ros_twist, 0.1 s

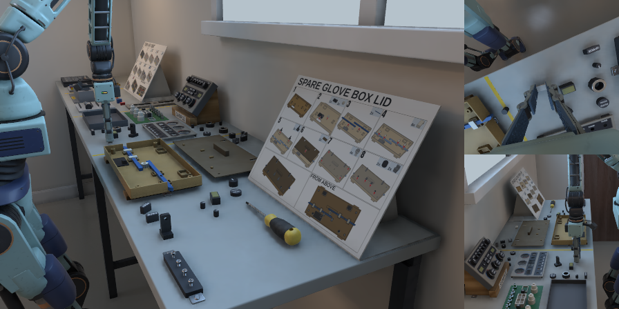R 296 284 30, 0 0 -100, 14 99 0, 23. Base. Camera 87 -1110 422, 41 85 -33, 90 -44 -1

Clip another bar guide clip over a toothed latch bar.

twist: {linear: {x: 0.002, y: -0.009, z: 0.081}, angular: {x: 0.00, y: 0.00, z: -0.09}}
gripper: {position: 0.000}
cmd_vel: {linear: {x: 0.000, y: 0.000}, angular: {z: 0.00}}
